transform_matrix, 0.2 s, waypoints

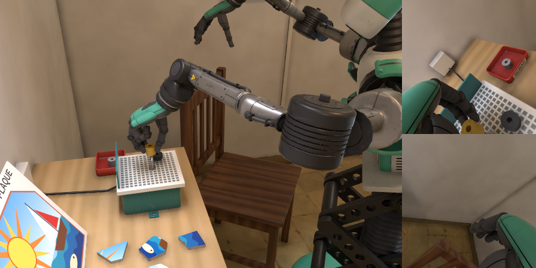R 572 -148 296, 0 0 -100, 100 0 0, 96, tips 15 -12 123, 21 106 124, 4 106 125, -13 107 122, -28 104 102. L 577 304 146, 0 0 -100, -99 -17 0, 16, tips 15 -30 124, 24 -60 125, 6 -61 126, -10 -43 56, -22 -42 51. Camera 177 990 593, 32 -82 -47, -93 -36 -1
right matrix: 0.000 1.000 -0.001 0.572 1.000 0.000 0.000 -0.148 0.000 -0.001 -1.000 0.296; gripper: 0.096; thumb: 0.015 -0.012 0.123; index: 0.021 0.106 0.124; middle: 0.004 0.106 0.125; ring: -0.013 0.107 0.122; little: -0.028 0.104 0.102
left matrix: 0.168 -0.986 -0.002 0.577 -0.986 -0.168 0.002 0.304 -0.002 0.002 -1.000 0.146; gripper: 0.016; thumb: 0.015 -0.030 0.124; index: 0.024 -0.060 0.125; middle: 0.006 -0.061 0.126; ring: -0.010 -0.043 0.056; little: -0.022 -0.042 0.051

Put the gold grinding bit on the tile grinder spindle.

left matrix: 0.167 -0.986 -0.003 0.577 -0.986 -0.167 0.002 0.303 -0.002 0.002 -1.000 0.141; gripper: 0.001; thumb: 0.016 -0.047 0.119; index: 0.022 -0.053 0.123; middle: 0.006 -0.051 0.121; ring: -0.011 -0.043 0.056; little: -0.021 -0.041 0.051
